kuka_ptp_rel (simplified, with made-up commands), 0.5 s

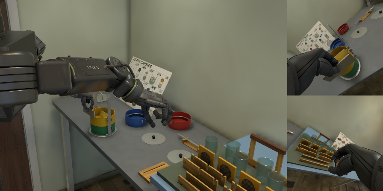R joints 120 49 -120 120 54 -52 76, 544 -141 421, 20 4 -98, 96 21 21, 19, tips 13 24 105, 20 55 106, 6 55 106, -8 33 56, -18 33 50. L joints -47 15 46 122 32 -50 14, 220 517 149, 7 5 -100, -79 -60 -9, 0, tips 13 -35 104, 20 -45 105, 6 -44 105, -8 -34 48, -18 -34 43. Torso joints 885. Base. Camera 503 -918 820, 0 93 -38, 100 1 2

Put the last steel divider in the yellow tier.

R: PTP_REL {A1 0.08, A2 0.08, A3 0.02, A4 0.23, A5 -0.06, A6 -0.13, A7 0.11}
R: GRIP(18.2)
L: PTP_REL {A1 6.17, A2 6.33, A3 -1.25, A4 -6.84, A5 0.41, A6 -1.77, A7 0.49}
L: SET_thumb({thumb_x 1.2, thumb_y -1.0, thumb_z -0.5})
L: SET_index({index_x 0.4, index_y -1.1, index_z 0.4})
L: SET_little({little_x -0.3, little_y -1.0, little_z -1.0})
